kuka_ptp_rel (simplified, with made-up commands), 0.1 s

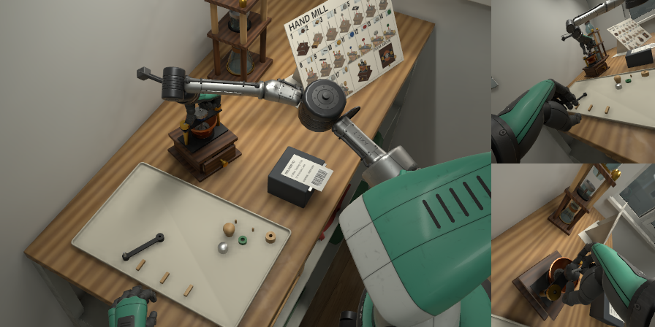R joints 125 36 -113 53 75 -111 110, 618 -429 1016, -1 -1 -100, -26 -97 1, 27, tips 16 18 106, 16 76 107, 6 44 73, -10 40 63, -21 39 58. L joints 67 48 -43 94 115 -57 -35, 565 86 967, 1 -55 -83, -41 76 -51, 16, tips 15 -32 124, 21 -62 125, 4 -62 125, -13 -63 122, -28 -65 109. Torso joints 176. Base. Camera 256 473 2004, 16 -61 -78, -97 -25 -1

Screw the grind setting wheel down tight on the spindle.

R: PTP_REL {A1 1.45, A2 4.83, A3 0.63, A4 7.39, A5 -2.23, A6 4.71, A7 -7.06}
R: GRIP(26.9)
R: SET_ring({ring_x 0.0, ring_y -0.1, ring_z 1.3})
L: PTP_REL {A1 0.00, A2 -0.04, A3 0.00, A4 -0.11, A5 0.02, A6 -0.04, A7 -0.06}
L: GRIP(15.7)
